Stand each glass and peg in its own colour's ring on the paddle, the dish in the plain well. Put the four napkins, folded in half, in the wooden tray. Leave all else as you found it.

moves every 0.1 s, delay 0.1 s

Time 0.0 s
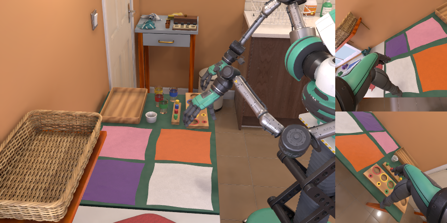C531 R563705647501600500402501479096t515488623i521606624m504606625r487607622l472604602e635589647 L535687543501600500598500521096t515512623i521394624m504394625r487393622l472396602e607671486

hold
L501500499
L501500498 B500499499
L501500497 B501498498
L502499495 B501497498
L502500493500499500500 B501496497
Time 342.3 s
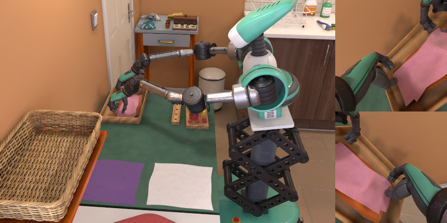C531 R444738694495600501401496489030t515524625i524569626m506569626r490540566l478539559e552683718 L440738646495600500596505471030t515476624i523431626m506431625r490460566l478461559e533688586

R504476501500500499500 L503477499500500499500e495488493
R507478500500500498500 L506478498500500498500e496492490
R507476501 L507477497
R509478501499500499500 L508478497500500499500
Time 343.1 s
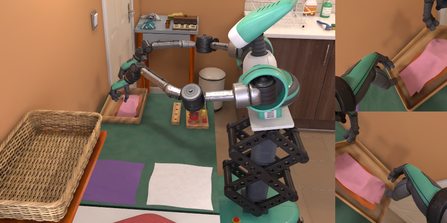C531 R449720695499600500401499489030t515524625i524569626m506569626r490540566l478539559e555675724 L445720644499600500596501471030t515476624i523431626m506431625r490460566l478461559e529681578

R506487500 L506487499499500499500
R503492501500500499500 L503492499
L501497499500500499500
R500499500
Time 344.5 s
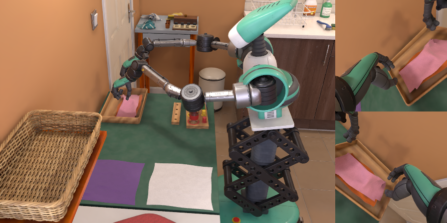C531 R451720695500600500401500489030t515524625i524569626m506569626r490540566l478539559e556675725 L447720644500600500596500471030t515476624i523431626m506431625r490460566l478461559e529682577

R496532496 L499532505
R496532496 L499531505
R497531497e497509493 L500530505
R497525497 L500525504
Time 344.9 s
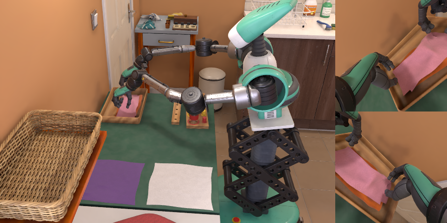C531 R449733693500600500401501489030t515524625i524569626m506569626r490540566l478539559e554681722 L446733646500600500596500471030t515476624i523431626m506431625r490460566l478461559e531687580

R498517498499501501500 L500518502
R499509498 L500509501
R500502500500500500500
hold
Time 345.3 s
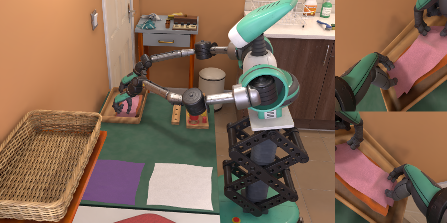C531 R448742692500600499401500490030t515524625i524569626m506569626r490540566l478539559e553683720 L446741648500600500596500471030t515476624i523431626m506431625r490460566l478461559e532689583

hold
hold
R500500500 L500500500
R500501500
R501502500 L500501500
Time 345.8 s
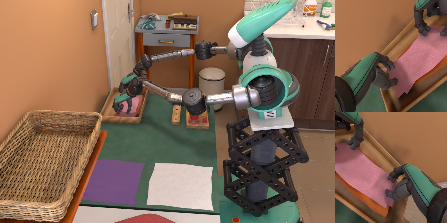C531 R448742692500600500401500489030t515524625i524569626m506569626r490540566l478539559e553683720 L446742648500600500596500471030t515476624i523431626m506431625r490460566l478461559e532689583

R501502500 L500501500
R500502500 L501502500
R500502500
L500501500
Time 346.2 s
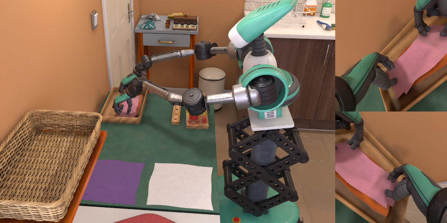C531 R448743692500600500401500489030t515524625i524569626m506569626r490540566l478539559e553684719 L446742648500600500596500471030t515476624i523431626m506431625r490460566l478461559e533689583

R501501500 L500501500
R500502500 L500501500
R500502500 L500502500
R500501500
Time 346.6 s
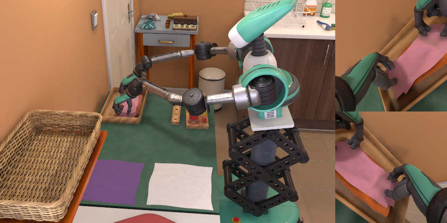C531 R448744692500600500401500489030t515524625i524569626m506569626r490540566l478539559e553684719 L446743648500600500596500471030t515476624i523431626m506431625r490460566l478461559e533690583

hold
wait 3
R500501500 L500501500
R500502500
L501502500
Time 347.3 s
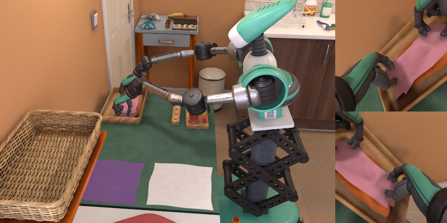C531 R448744692500600500401500489030t515524625i524569626m506569626r490540566l478539559e553684719 L446744648500600500596500471030t515476624i523431626m506431625r490460566l478461559e533690584

R501502499
L500502499
R500501500 L500501500
R500501500 L501501500
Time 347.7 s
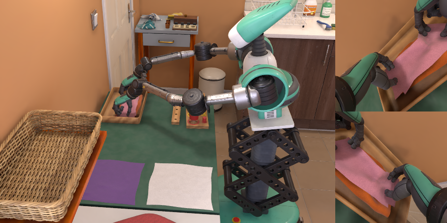C531 R449745692500600500401500489030t515524625i524569626m506569626r490540566l478539559e553685719 L446744647500600500596500471030t515476624i523431626m506431625r490460566l478461559e533690584

R500502500 L501501500
L500502500
R500501500
hold
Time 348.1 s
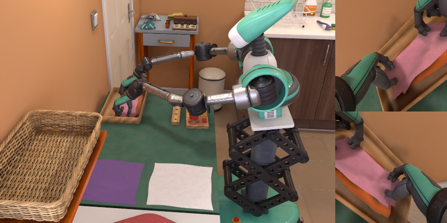C531 R449745692500600500401500489030t515524625i524569626m506569626r490540566l478539559e553685719 L446745648500600500596500471030t515476624i523431626m506431625r490460566l478461559e533690584

Ri499500500 Li500500499
Rm501500500
hold
Rt500501500i500501500
Rm500501500 L500501500t500499500i500499500
L500501499t500495499i500501500m500502499r500500499l501500499
R500501501 Lt501490498i500504500m500504499r500500497l501500497
R500501503 Lt501489498m500505499
